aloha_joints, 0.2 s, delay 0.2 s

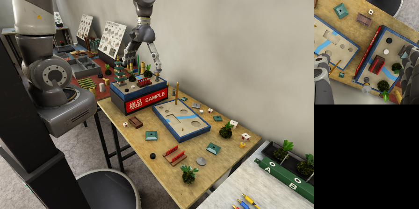R joints 9 6 -6 117 -23 76 -129, 442 -109 299, -12 0 -99, -6 100 1, 152, tips 0 -92 176, 30 90 178, 0 90 178, -30 90 178. Torso joints 782. Base. Camera -175 -585 581, 70 44 -56, 54 -84 0
[0.165, 0.097, -0.098, 2.035, -0.397, 1.334, -2.256, 1.00, 0.000, -0.092, 0.176, 0.030, 0.090, 0.178, 0.000, 0.090, 0.178, -0.030, 0.090, 0.178, 0.782, 0.000, 0.000, 0.000]

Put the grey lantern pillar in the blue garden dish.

[0.247, 0.309, -0.120, 1.791, -0.325, 1.263, -2.409, 1.00, 0.000, -0.092, 0.176, 0.030, 0.090, 0.178, 0.000, 0.090, 0.178, -0.030, 0.090, 0.178, 0.782, 0.000, 0.000, 0.000]
